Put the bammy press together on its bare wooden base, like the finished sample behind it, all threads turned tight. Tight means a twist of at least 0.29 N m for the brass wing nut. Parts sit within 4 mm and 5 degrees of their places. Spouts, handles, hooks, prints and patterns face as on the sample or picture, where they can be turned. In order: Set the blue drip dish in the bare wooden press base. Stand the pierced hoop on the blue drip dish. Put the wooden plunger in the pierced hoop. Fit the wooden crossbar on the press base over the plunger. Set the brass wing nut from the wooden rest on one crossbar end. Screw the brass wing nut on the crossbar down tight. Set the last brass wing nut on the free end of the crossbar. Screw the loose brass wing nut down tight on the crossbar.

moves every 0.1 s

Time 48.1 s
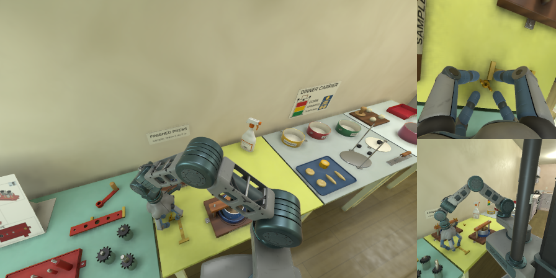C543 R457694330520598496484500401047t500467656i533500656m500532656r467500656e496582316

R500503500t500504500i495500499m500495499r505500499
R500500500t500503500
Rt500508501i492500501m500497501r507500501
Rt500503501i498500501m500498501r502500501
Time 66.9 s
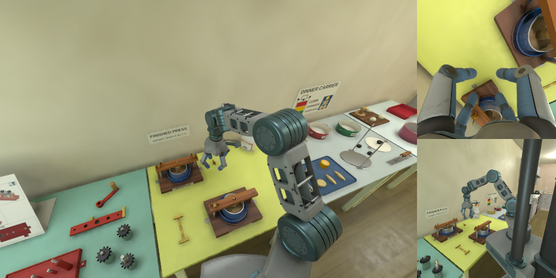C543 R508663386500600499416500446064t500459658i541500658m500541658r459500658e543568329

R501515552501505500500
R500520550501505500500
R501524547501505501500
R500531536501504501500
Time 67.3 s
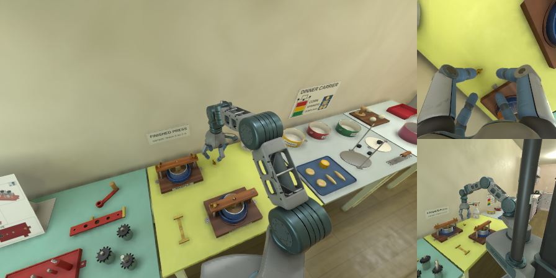C543 R508672406500600499412499452064t500459658i541500658m500541658r459500658e537580344

R500535524501504500500
R499532512
R499523504
R500512500
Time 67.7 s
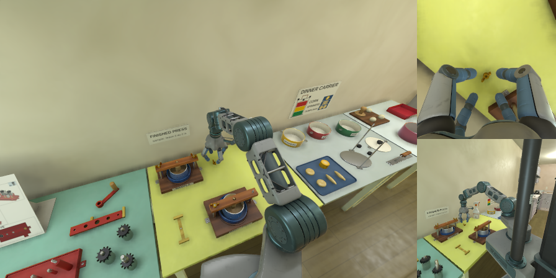C543 R508684411500600499411500454064t500459658i541500658m500541658r459500658e534589351

hold
R499500500501500500500
hold
hold
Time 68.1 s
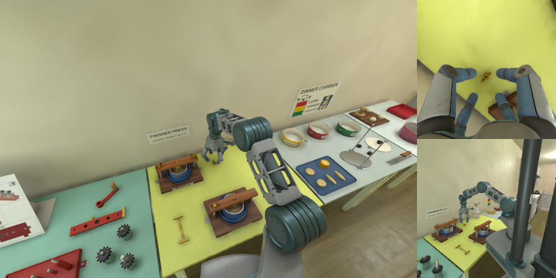C543 R508684411500600500411500454064t500459658i541500658m500541658r459500658e534589351

hold
R500507500500499500500t500505500i494500500m500495500r505500500e502507500
R500513501
R500517501500498500500t500505500m500495500r505500500
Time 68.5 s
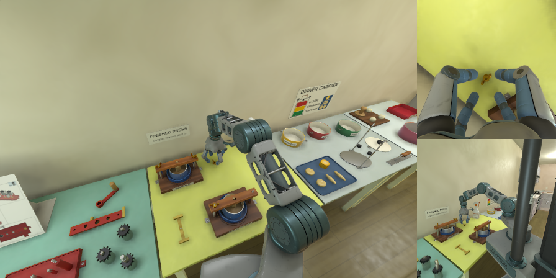C543 R508688411500600500412500453056t500463658i536500658m500538658r462500658e534591351

R499517501t500504500i496500500m500495500r505500500
R499517500500498500500t500503499i495500499m500495499r505500499
R500515501t500502500i498500500m500497500r503500500
R500509500t500503499i495500498m500496498r505500498
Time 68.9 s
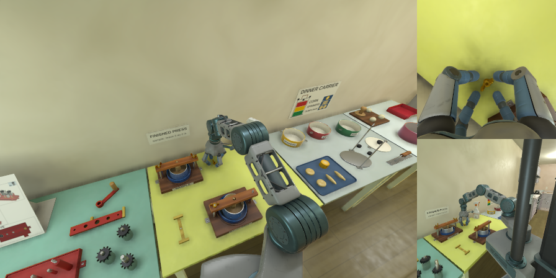C543 R508694412500600500413500451048t500466657i533500657m500533657r467500657e533595353

Rt500499500i501500500m500501500r499500500
Rt500500501m500500501r499500500
Rt500505501i497500501m500496501r504500501
Rt500510501m500491501r509500501
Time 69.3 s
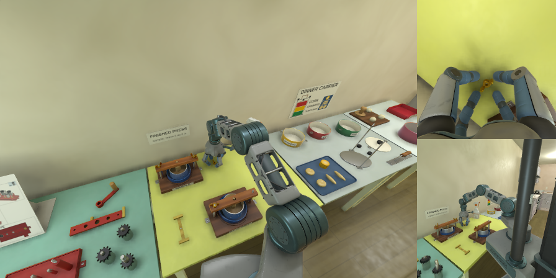C543 R507694411500600500413500451043t500469658i531500657m500531658r469500657e533595353

Rt500506500m500495500r504500500
Rt500505500i495500500m500495500r505500500
Ri495500500m500497500r503500500
Rt500504498i496500498m500495498r505500498
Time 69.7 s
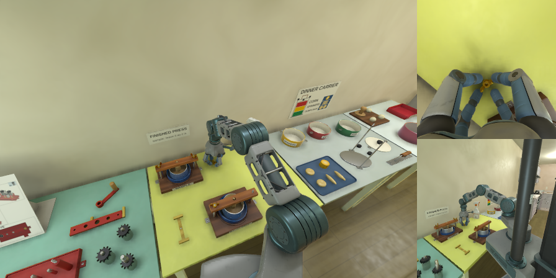C543 R507694411500600500413500451030t500476658i527500658m500525658r474500658e533595353

Rt500504497i495500497m500494497r507500497
Rt500500499i496500500m500499500r503500500
Rt500498501m500501501
Ri495500500
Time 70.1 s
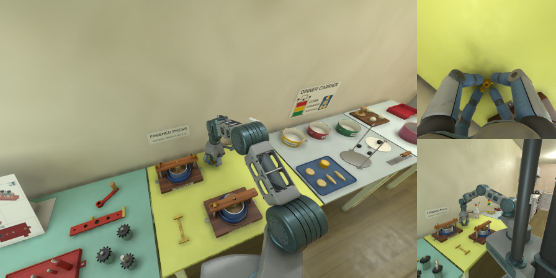C543 R507694411500600500413500451028t500477657i527500659m500523657r474500658e533595353

Ri495500499r504500499
Ri494500498
R500498500r505500498
R500493500500499500500i494500498
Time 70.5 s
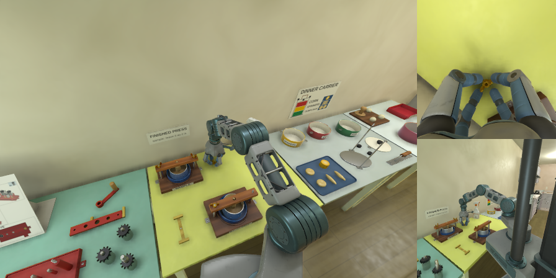C543 R507694411500600500413500451029t500476657i526500658m500523657r474500659e533595353

R501482499500495500500r506500498
R503470496500491500500i493500497
R507461489500488500500r507500497
R513456481500487500500
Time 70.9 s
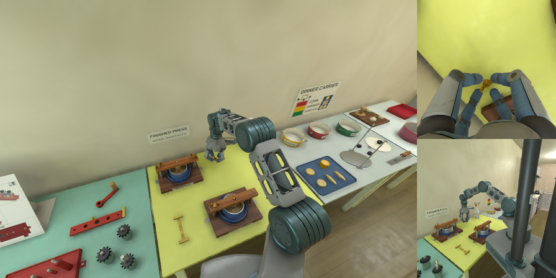C543 R509681408500600500420500439029t500476657i525500658m500523657r474500659e536588349

R517455473500487500500i492500497r508500497
R522459466499487500500r508500497
R524465461499487500500
R526470458499488500500r509500496
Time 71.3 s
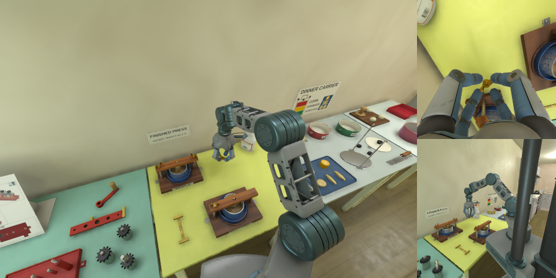C543 R519664394500600501433501426029t500476657i525500658m500523657r474500658e546573335

R528474456499487500500i491500496
R529478455499487500500
R530482453499487500500r510500496
R530485452499487500500i490500496
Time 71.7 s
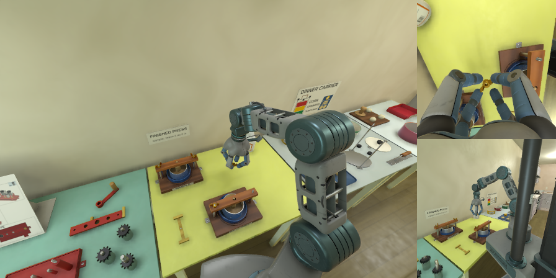C543 R531656375500600501448501414029t500476657i525500658m500523657r474500658e558561317

R530489452499487499500
R531493451499488499500
R530499453499488500500i489500496r511500495
R528506456499488500500
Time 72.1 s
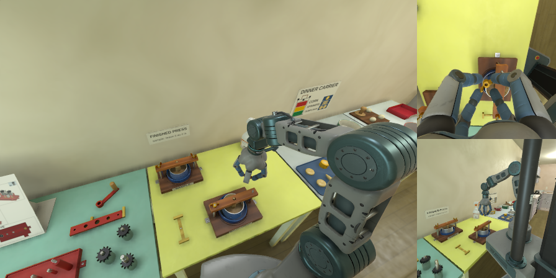C543 R544654356500600501464501407029t500476657i525500658m500523657r475500658e569555299

R522513466499490500500r512500495
R512517481
R505515493i488500495
R501508498r512500495
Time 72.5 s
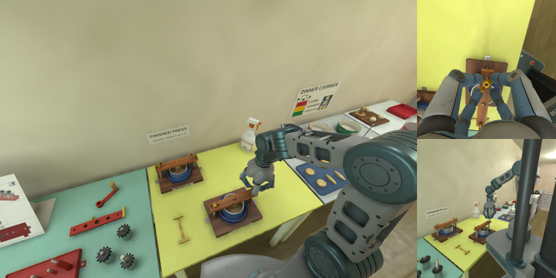C543 R549660348500600500471500404029t500476657i526500658m500523657r475500658e573554293

Ri487500495
hold
Ri486500494r513500495
hold
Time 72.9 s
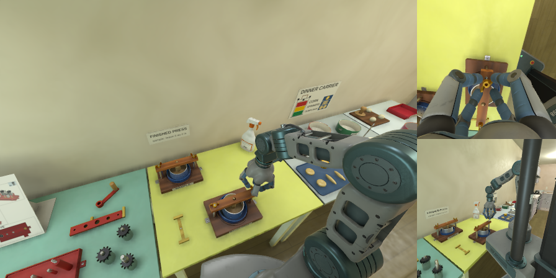C543 R549660348500600500470500404029t500476657i525500658m500523657r475500658e573554293

hold
R500502500i486500494r514500495
R499505500
R499506500i485500493
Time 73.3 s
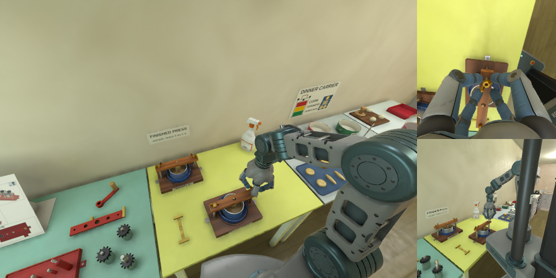C543 R548661348500600500470500404029t500476657i525500658m500523657r475500658e572554293

R500505500
R501505500r515500493
R500506500
R500506500r516500493
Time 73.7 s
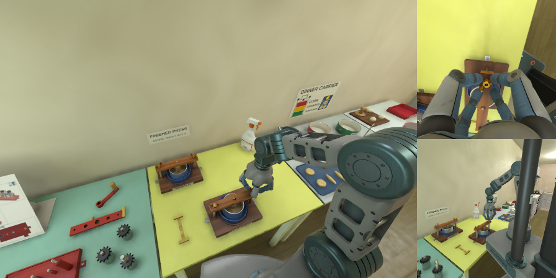C543 R548663348500600500470500404029t500476657i525500658m500523657r475500658e572555295

R500505500i485500493
R500503500i484500493r516500493
hold
hold
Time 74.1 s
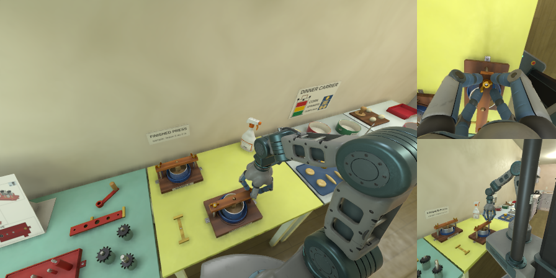C543 R548664348500600500470500404029t500476657i525500658m500523657r475500658e572555296

Rt500488500i497500495m500513500r503500494
Rt500485500i503500495m500516500r497500494
Ri505500496r495500495
Rt500493500i507500498r493500498
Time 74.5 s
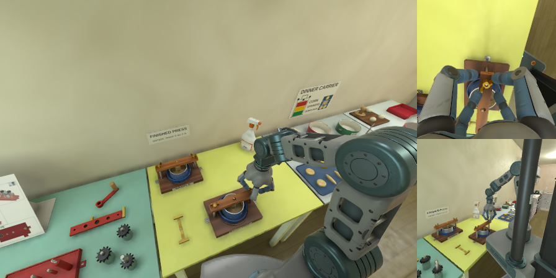C543 R548665348500600500470500404057t500462657i529500654m500538657r472500653e571555296

Ri508500501r491500502
Rt500499500i509500503r491500504
R502501492i507500503r493500504
R506502476i505500503r495500503
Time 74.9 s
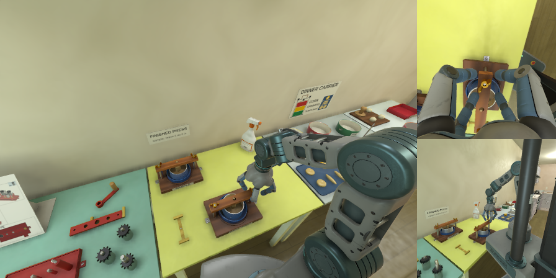C543 R549665346500600500470500404060t500460657i538500656m500539657r462500657e572555295

R507501467
R503500470
R496500478
R488501484
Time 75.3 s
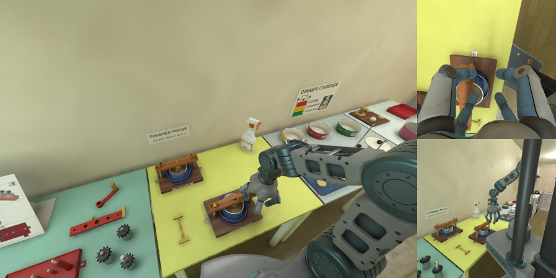C543 R549665335500600501470501405062t500459658i540500658m500539657r460500658e575553286

R482500491499500500500t500503500
R479500501
R481500511
R485500519
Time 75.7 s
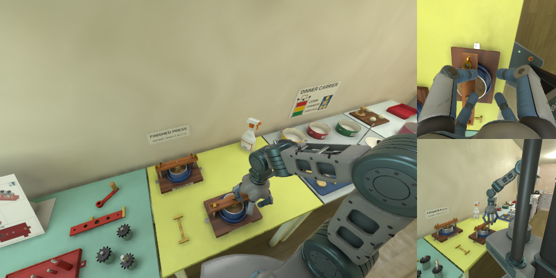C543 R542665336500600500470500405058t500463657i540500658m500539657r460500658e573553289

R493500523500500500500
R503500523t500498500
R512500517
R518500509t500497500
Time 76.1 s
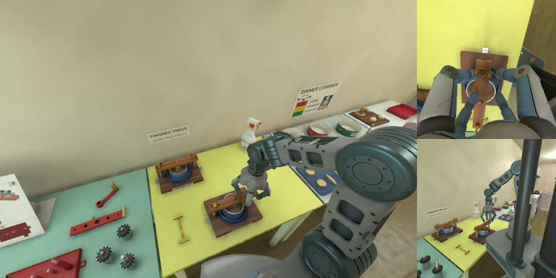C543 R543665343500600500470500405058t500463657i540500658m500539657r460500658e570554294

R520500500t500497500
R520500491500501500500t500497500
R515500483t500497500
R507500477
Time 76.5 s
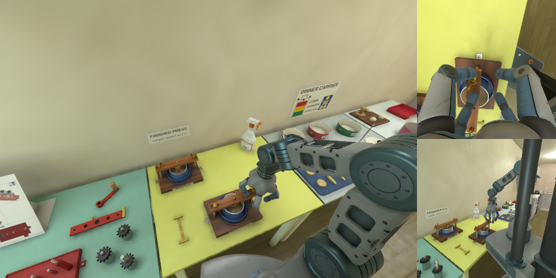C543 R550665339500600500469500405063t500458657i540500658m500539657r460500658e574554290

R498500478t500501500
R490500482
R483500490t500504500
R479500500t500504500
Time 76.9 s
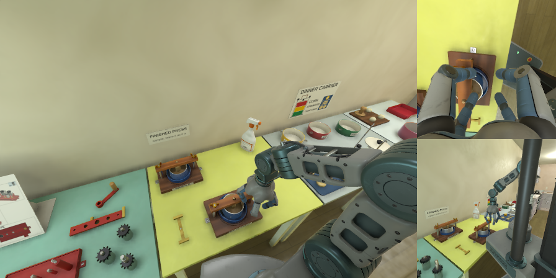C543 R546665333500600500469500405062t500459658i540500658m500539657r460500658e575553286

R480500509t500504500
R484500517500500500500t500503500e490505516
R491500522e491505516
R501500524e495504515
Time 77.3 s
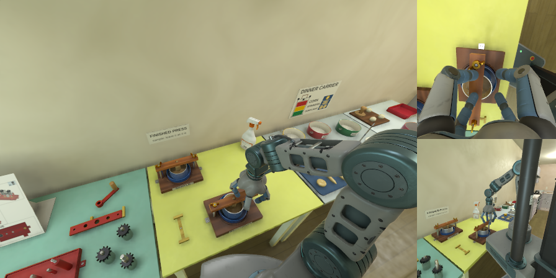C543 R541664340501600500469500405056t500464657i540500658m500539657r460500658e571554292

R510500519t500497500e499502510
R517501511t500496501e504502503
R520500501500501500500
R520500492t500496501
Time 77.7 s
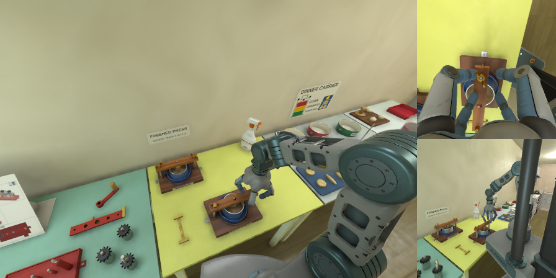C543 R547665343500600500469500405059t500461658i540500658m500539657r460500658e572555293

R516500484
R509500478
R499500478
R490500481t500502499
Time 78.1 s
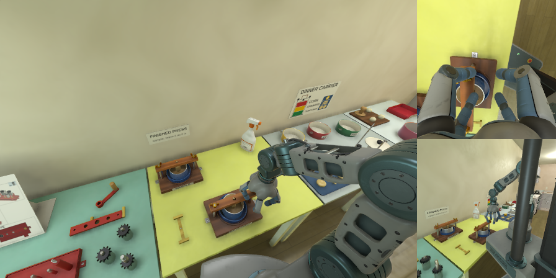C543 R549665335500600500468500405064t500457658i540500658m500539657r460500658e575554287

R484500488t500503499
R480500497t500504499
R480500508500501501500t500504499
R483500517
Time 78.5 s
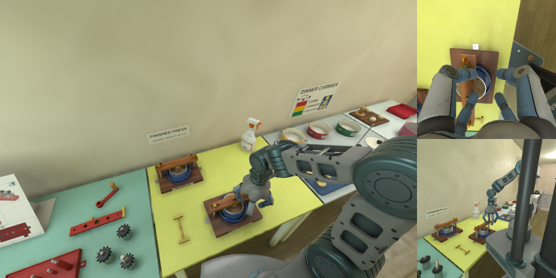C543 R542665335500600500467500406059t500462657i540500658m500539657r460500658e573554288

R490500522t500502499
R499500524
R509500520t500498501
R516500512t500496501
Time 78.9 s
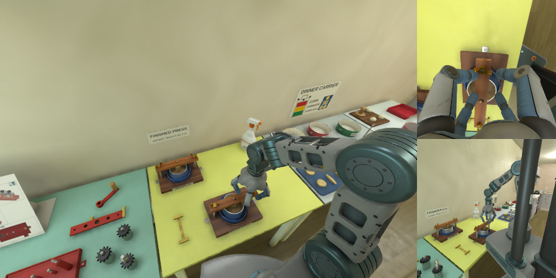C543 R543665343500600500467500405057t500464656i540500658m500539657r460500658e570555294

R519500503
R520500493t500496501
R517500485
R510500479t500498501
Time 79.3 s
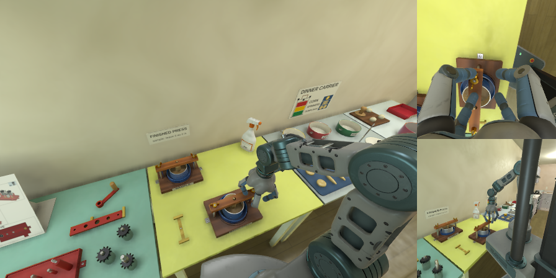C543 R550665340499600500467500405062t500458658i540500658m500539657r460500658e574554290

R501500478
R492500480499501499500t500502500
R485500487
R480500496t500504499
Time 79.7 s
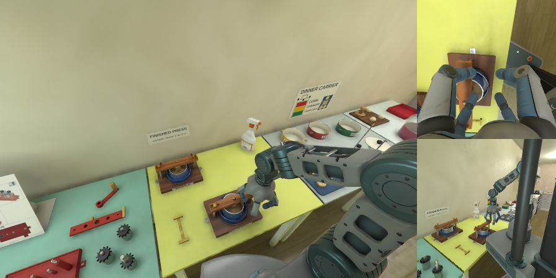C543 R546665333501600500466500406063t500457658i540500658m500539657r460500658e575553286

R480500506t500504499
R482500515500500501500t500504499
R489500521
R497500524
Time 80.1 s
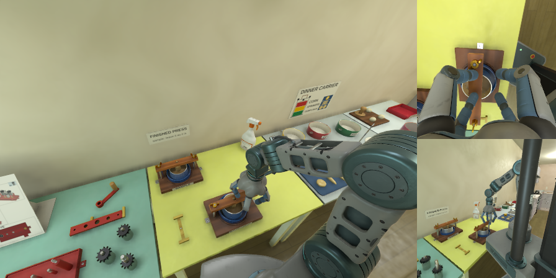C543 R540665339500600500466500406057t500464657i540500658m500539657r460500658e571554291

R507500521
R515500514t500497501
R520500504
R521500495t500496501
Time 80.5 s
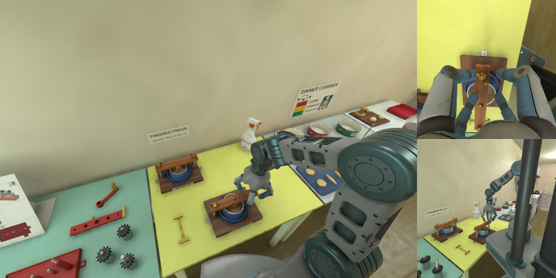C543 R546665344500600500466500406058t500462657i540500658m500539657r460500658e571555294

R515501499
R507501513500501499500
R500501519t500499500
R498501512t500501500
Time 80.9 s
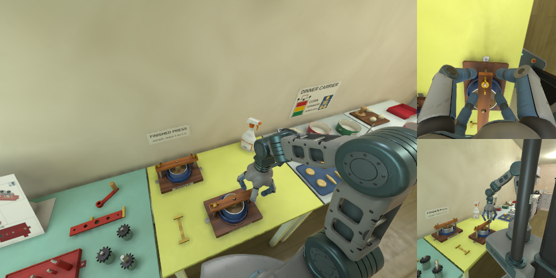C543 R549666348500600500466500406061t500459658i540500658m500539657r460500658e572555295

hold
hold
hold
hold
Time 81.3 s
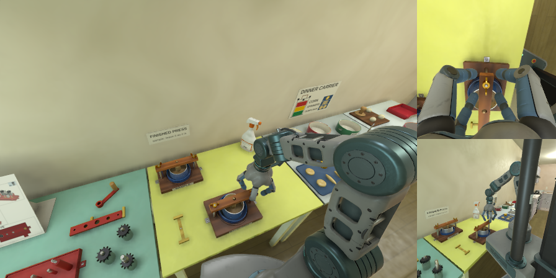C543 R549666348500600500466500406060t500461658i540500658m500539657r460500658e571555296

hold
R500501501t500503499i496500499m500497499r504500499
Rt500507498i490500497m500491498r510500497
R500501500t500511500i489500500m500490500r511500500
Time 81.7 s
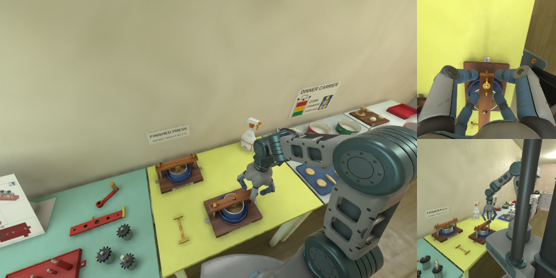C543 R549666348500600500466500406051t500465657i534500656m500535656r466500656e571555297

Rt500511501i489500501m500490501r511500501
Rt500510501i491500501m500491501r509500501
Rt500512500i489500501m500489501r511500501
Rt500506500i489500500m500488500r511500500
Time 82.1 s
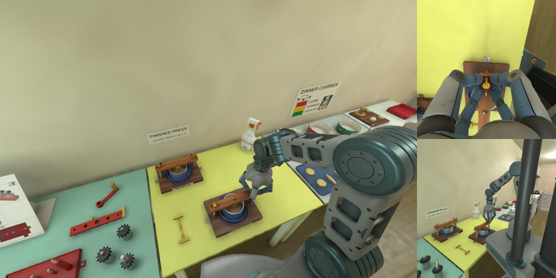C543 R549666348500600500466500406026t500479658i523500658m500523658r477500658e571555297

Rt500506500i495500500m500495500r505500500
Rt500504500i495500500m500495500r505500500
Rt500507497i492500496m500493496r508500496
Rt500501499i499500499m500499499r502500499
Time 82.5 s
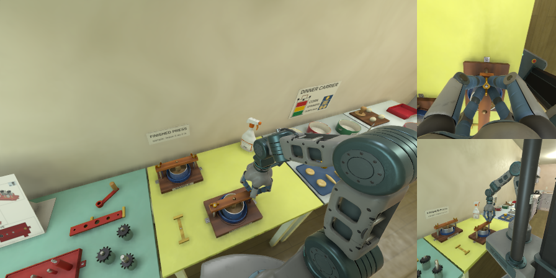C543 R549666348500600500466500406014t500484657i516500657m500517657r483500657e571555297

Rt500504498i495500497m500495497r506500497
Rt500506497i491500496m500491496r510500495
R500500500500503500500t500510495i486500493m500486493r515500492
R500500500500520500500i486500493m500486493r516500492
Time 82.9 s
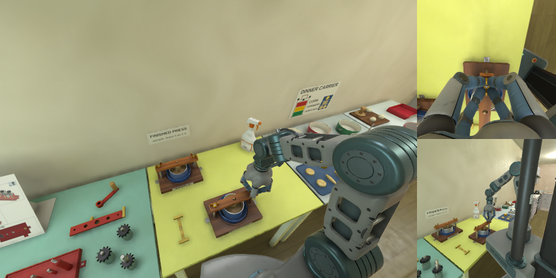C543 R549666348500600500461500408012t500485656i515500656m500515656r484500657e571555297

R500500500500538500500
R500500500500546500500t500509496i486500493r516500492e502502498
R500500500500547500500t500510495i484500491m500485492r518500490
R500500500500545500500t500512494i482500490m500482490r519500489
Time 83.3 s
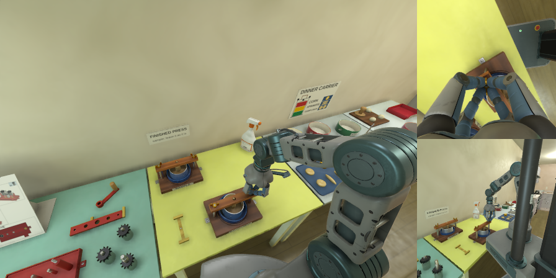C543 R549666349500600500413500450010t500486656i514500656m500515656r485500657e571556297

R500501500500543500500t500509495i485500492m500485492r517500490
R500500500500541500500t500505498i491500496m500491496r511500495
R500500500500540500500t500502499i496500498m500497499r506500497
R500501500500538500500
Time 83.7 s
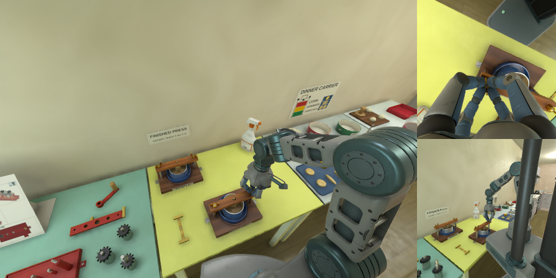C543 R549666348500600500400500507012t500485656i515500656m500515656r485500657e571556297

R500501500500534500500r506500497
R500501500500522500500t500503499
Rm500495498
hold
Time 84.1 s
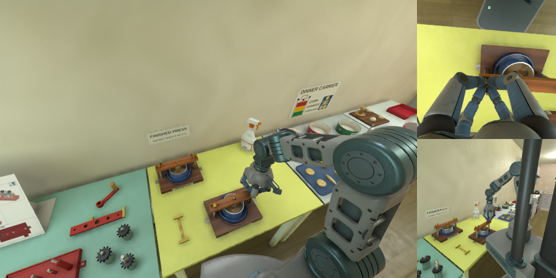C543 R549666348500600500406500533012t500485657i515500656m500516656r484500657e571556297

hold
R500501500500519500500
R500501500500538500500
R500501500500545500500
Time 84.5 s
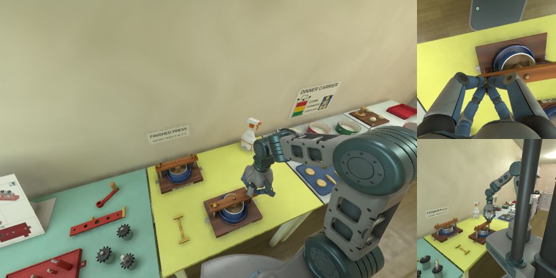C543 R549666348500600500422500563012t500485657i515500656m500516656r484500657e571556297

R500501500500544500500
R500501500500542500500
R500500500500540500500
R500500500500537500500
